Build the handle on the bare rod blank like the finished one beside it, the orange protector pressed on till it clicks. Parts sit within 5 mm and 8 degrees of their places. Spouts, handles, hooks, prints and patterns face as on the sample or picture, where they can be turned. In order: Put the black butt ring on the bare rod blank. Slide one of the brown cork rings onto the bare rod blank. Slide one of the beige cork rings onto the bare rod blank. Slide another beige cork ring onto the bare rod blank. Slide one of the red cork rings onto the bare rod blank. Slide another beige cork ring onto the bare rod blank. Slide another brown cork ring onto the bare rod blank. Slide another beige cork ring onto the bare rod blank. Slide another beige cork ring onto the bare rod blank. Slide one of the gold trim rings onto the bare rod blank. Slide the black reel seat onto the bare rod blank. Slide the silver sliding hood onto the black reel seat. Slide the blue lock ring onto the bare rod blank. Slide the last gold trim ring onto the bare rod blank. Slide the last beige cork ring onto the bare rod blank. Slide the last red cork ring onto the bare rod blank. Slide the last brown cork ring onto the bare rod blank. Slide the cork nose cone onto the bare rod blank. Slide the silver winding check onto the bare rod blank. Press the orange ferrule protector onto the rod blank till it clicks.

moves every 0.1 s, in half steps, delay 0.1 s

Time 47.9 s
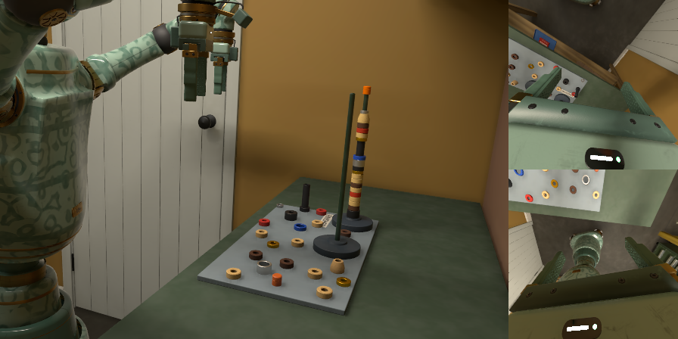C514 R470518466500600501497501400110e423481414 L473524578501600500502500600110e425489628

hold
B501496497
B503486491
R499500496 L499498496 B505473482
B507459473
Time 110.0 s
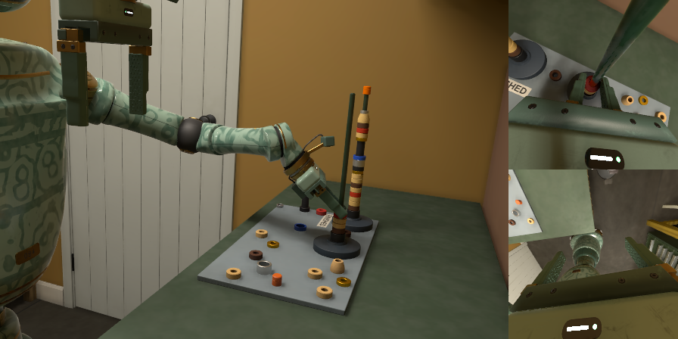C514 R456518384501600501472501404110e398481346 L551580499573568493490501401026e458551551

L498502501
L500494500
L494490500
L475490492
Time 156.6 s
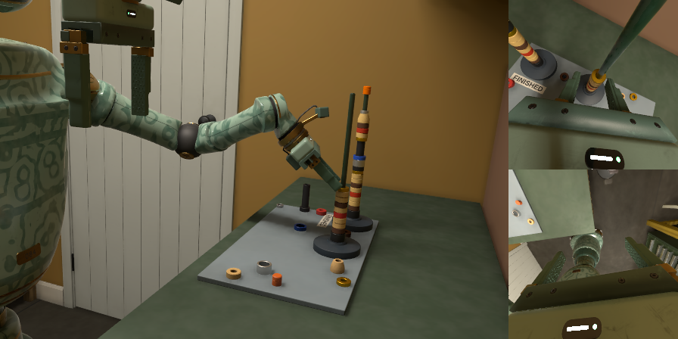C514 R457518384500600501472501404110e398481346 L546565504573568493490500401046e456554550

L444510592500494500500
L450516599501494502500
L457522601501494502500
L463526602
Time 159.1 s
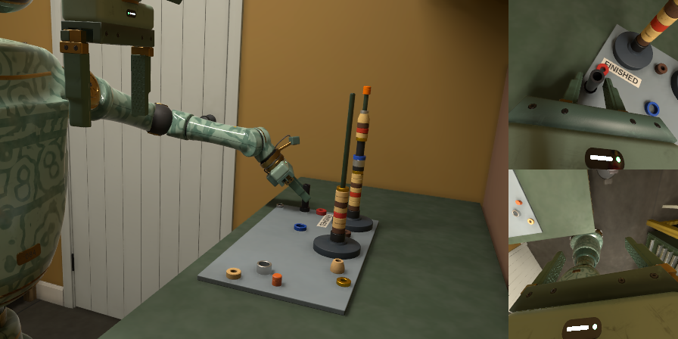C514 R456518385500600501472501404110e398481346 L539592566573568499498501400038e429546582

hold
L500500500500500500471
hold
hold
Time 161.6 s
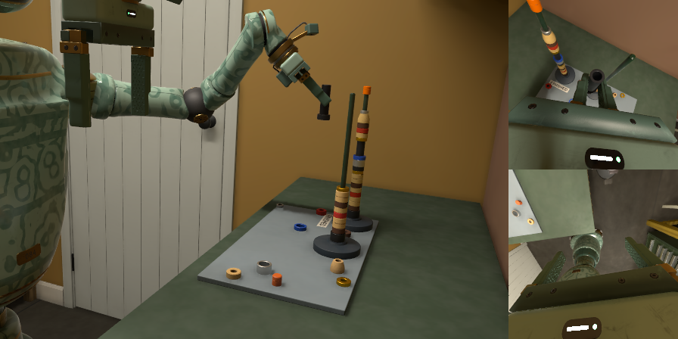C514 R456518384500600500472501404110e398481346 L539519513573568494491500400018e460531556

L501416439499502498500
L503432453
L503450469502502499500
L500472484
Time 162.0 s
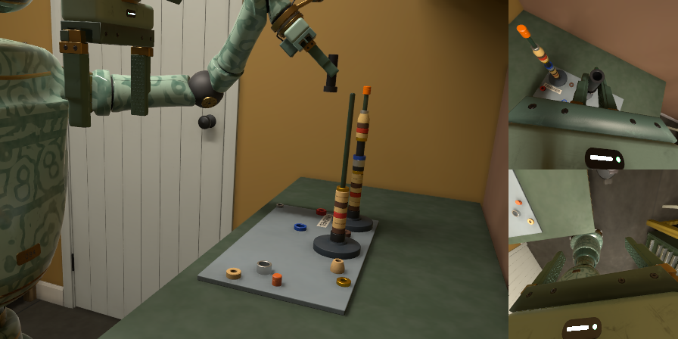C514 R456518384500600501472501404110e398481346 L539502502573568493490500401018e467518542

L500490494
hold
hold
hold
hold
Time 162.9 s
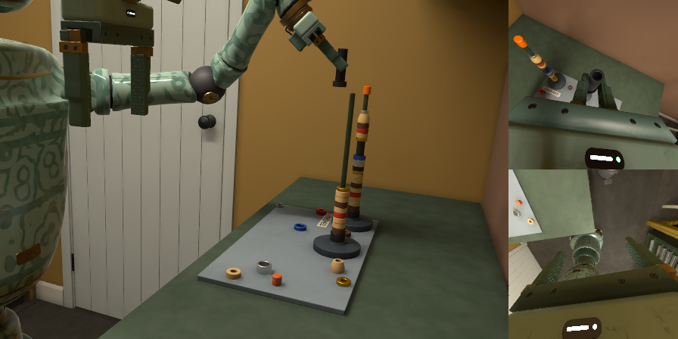C514 R456518385500600501472501404110e398481346 L545502500573568493490501401018e468517538

L531508497
L516512500
L504514502
L498514501
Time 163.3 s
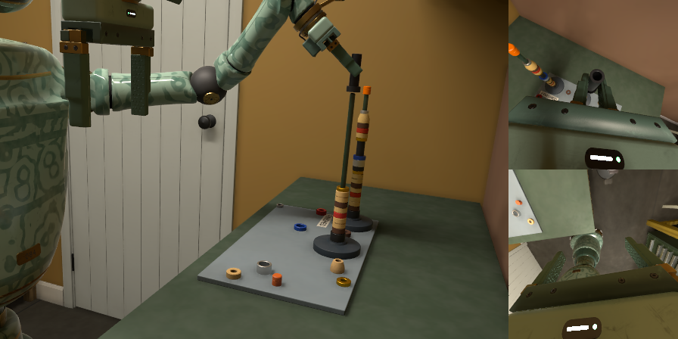C514 R456518385500600501472501404110e398481346 L551504500573568492490500401018e469517534

L498508501
hold
hold
hold
L499508498
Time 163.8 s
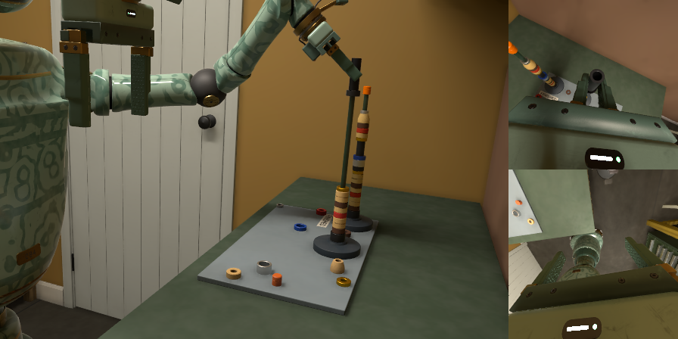C514 R456518384500600501472501404110e398481346 L551506500573568492490500401018e469518535

L499520498
L498538501
L498554501
L500576500e494554518
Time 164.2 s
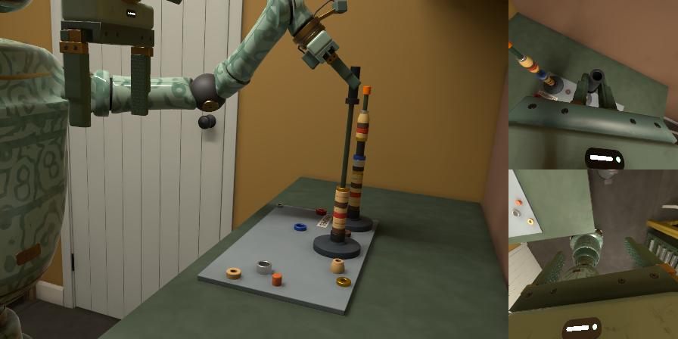C514 R456518384500600501472501404110e398481346 L551511500573568492490500401018e469521537

L500590500
L500598500
L498600501
L498600501
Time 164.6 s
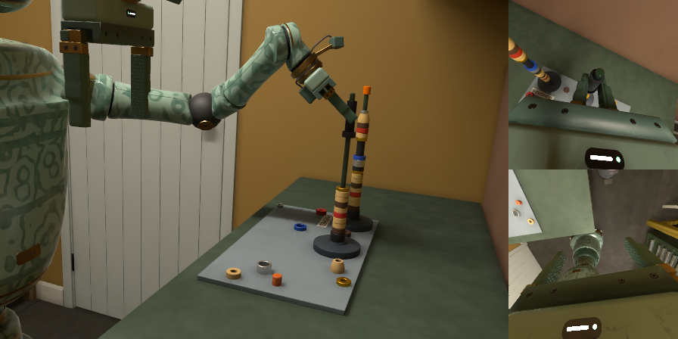C514 R456518385500600501472501404110e398481346 L551530500573568493490500401018e467533542

L498598501
L499590498
L499576498
L500556500
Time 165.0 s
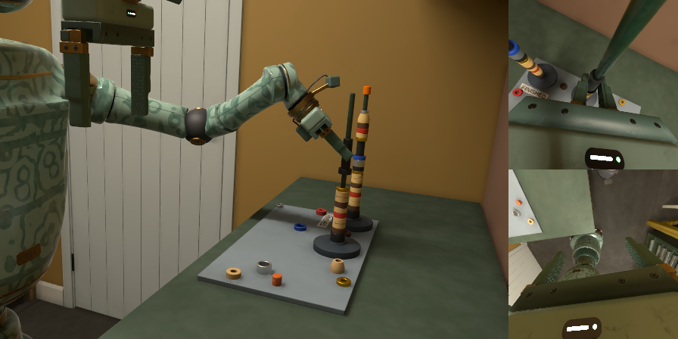C514 R456518385500600501472501404110e398481346 L551550499573568493490500401018e463544546

L500534500500500503500
L498516501
L500506500
hold
hold
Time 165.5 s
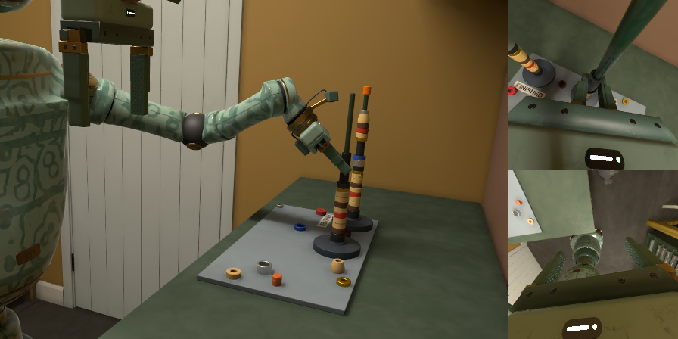C514 R456518384500600501472501404110e398481346 L551556500573568493490500401018e461547547

L500504500501500502528
L498500501
hold
L494494500
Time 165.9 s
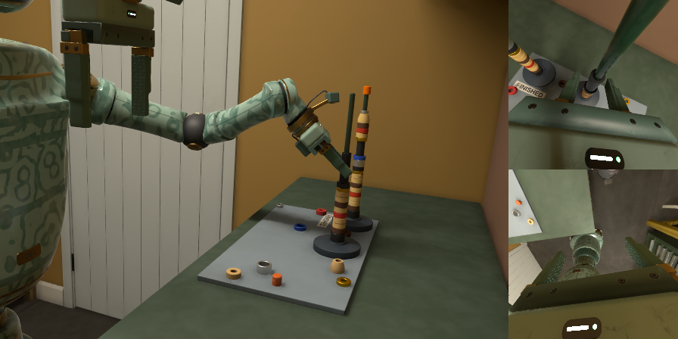C514 R457518385500600501472501404110e398481346 L551556500573568493490501401046e461547547

L475500498
L451506494
L430522486500498500500
L419538472500498500503
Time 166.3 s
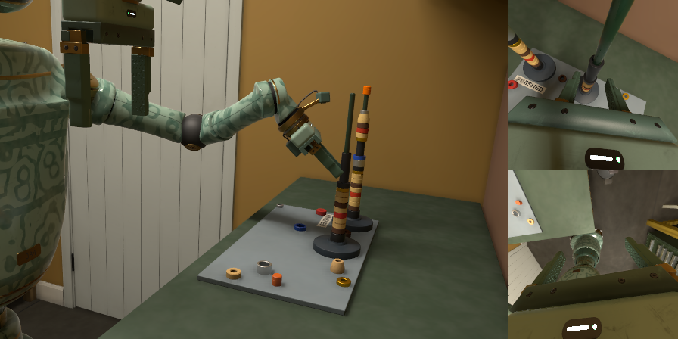C514 R456518385500600501472501404110e398481346 L542558498573568493490501400046e458549551

L415552459
L419558451500498500500
L424560444e484546484
L429562437
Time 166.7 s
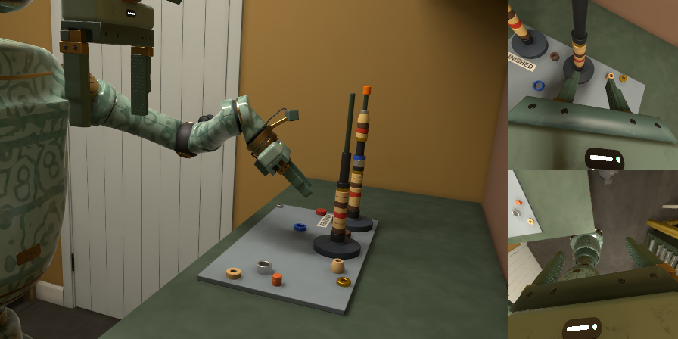C514 R456518385500600501472501404110e398481346 L528568490573568494491501400049e455554553

L435562435
L438562432500502500500
L442560434
L447558437500502500500
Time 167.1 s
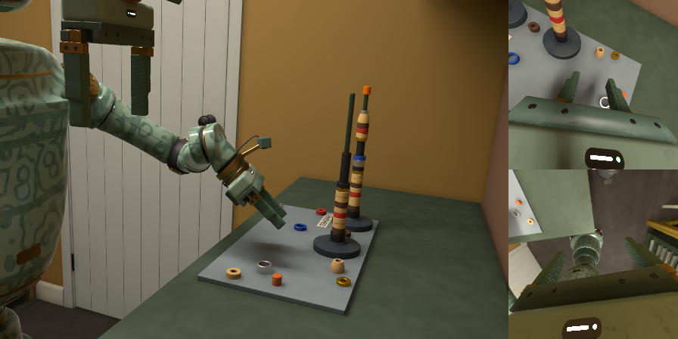C514 R456518384500600501472501404110e398481346 L515581476574567494491501400049e453564546

L459548448
L471538462
L486520480
hold
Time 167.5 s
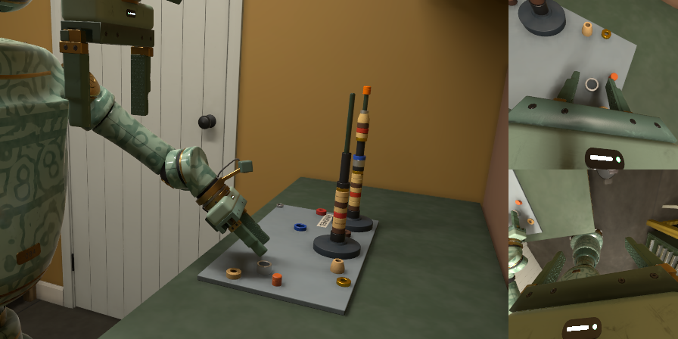C514 R456518384500600501472501404110e398481346 L507590467573568493490501400049e451571538

hold
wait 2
L506510500
L510522499
L510532499
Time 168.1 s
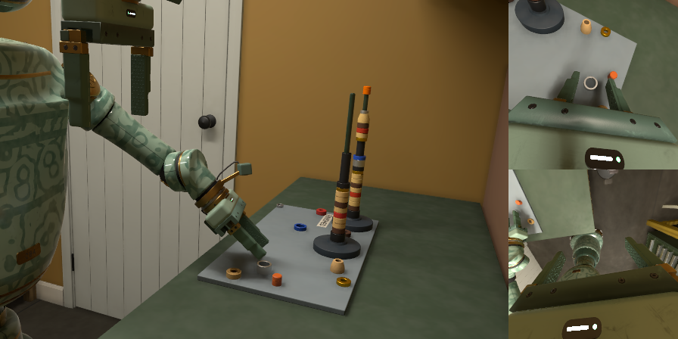C514 R456518384500600501472501404110e398481346 L508592466573568493490501400049e450572538

L506536500498502501500
L503530500
L500520500
L497510500
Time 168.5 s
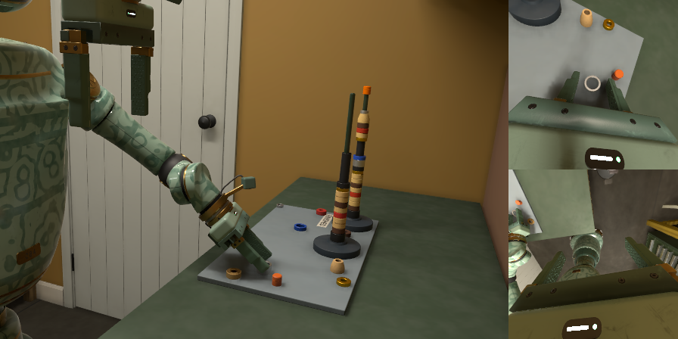C514 R456518384500600501472501404110e398481346 L509598466573568492489500401049e450573539

hold
hold
L500500500500500500468
hold
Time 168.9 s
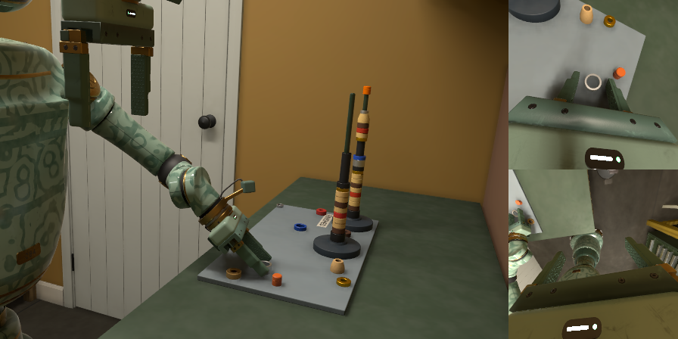C514 R456518385500600501472501404110e398481346 L509600466573568492489500401049e449573539

hold
hold
L500494503
L502476506
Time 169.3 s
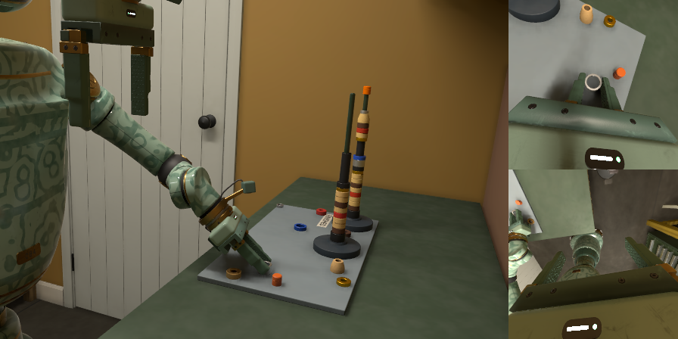C514 R456518385500600501472501404110e398481346 L509600466573568492489500401028e449573539

L508452509
L515428518
L526410528
L531402534
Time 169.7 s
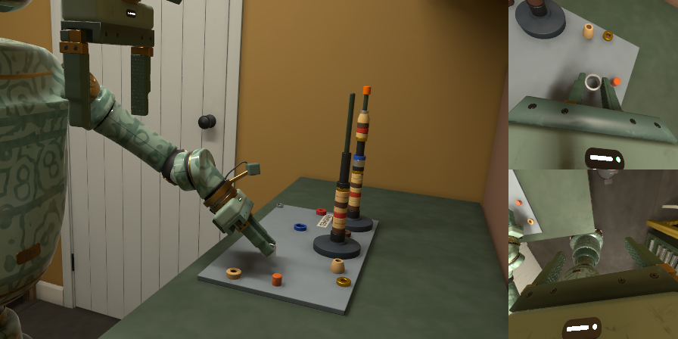C514 R456518384500600501472501404110e398481346 L511589469573568492489500401028e451570540

L535398538
L535400538
L536400540
L534402540
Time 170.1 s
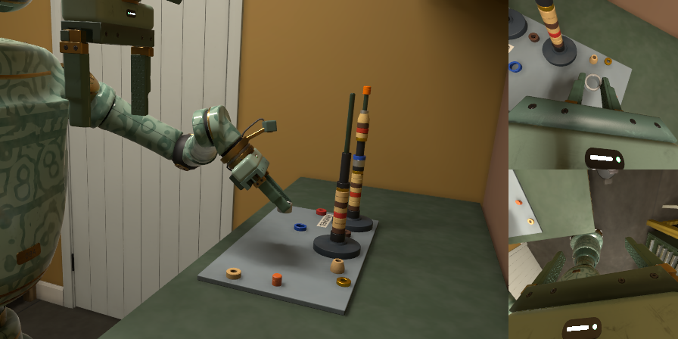C514 R456518385500600501472501404110e398481346 L519568477573568492489500401028e456560543

L535400541
L536400540500500497500e518454503
L536400540
L536402540
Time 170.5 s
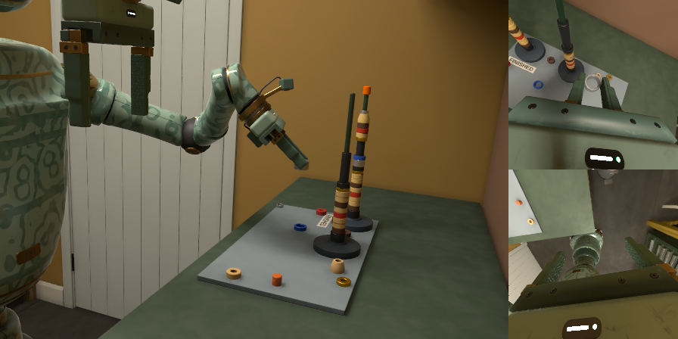C514 R456518385500600501472501404110e398481346 L527545486573568492489500401028e462548545

L538400541
L536402540
L535402538
L534404537
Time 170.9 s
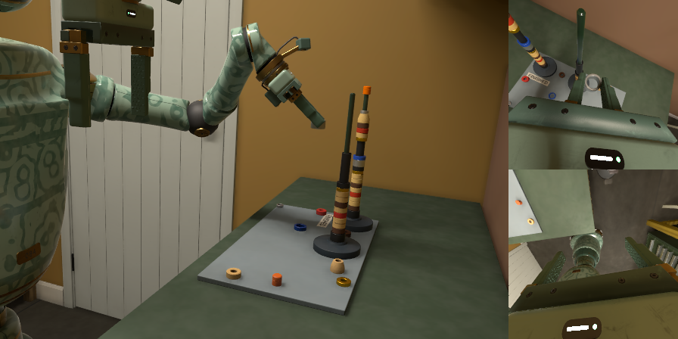C514 R456518385500600501472501404110e398481346 L534527493573568492489500401028e464538545

L534408534
L528424526
L521444519
L511470509
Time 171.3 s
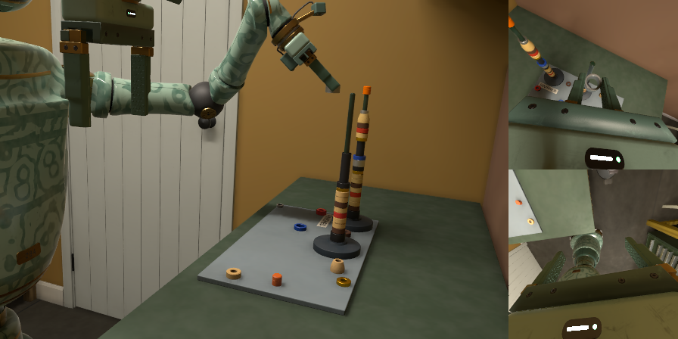C514 R456518385500600500472501404110e398481346 L540510500573568492489500401028e467526541

L503488503
hold
hold
hold
L521500498501500502500
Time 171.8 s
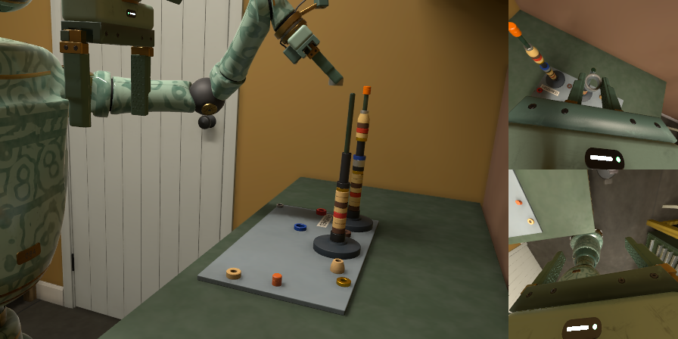C514 R456518385500600501472501404110e398481346 L541508501573567492489500401028e468524540

L541502496
L545508494
L537514495500500500500
L520530499
